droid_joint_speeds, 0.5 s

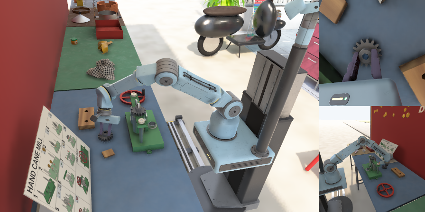R joints -5 53 -29 79 37 72 46, 693 -44 830, 17 38 -91, 93 -37 2, 27. Torso joints 437. Base. Camera 689 934 1650, -23 -79 -57, -97 24 5

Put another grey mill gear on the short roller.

[-0.04, -0.10, -0.06, 0.05, -0.03, 0.04, 0.07, 0.77, -0.001, 0.000, 0.000, 0.000]
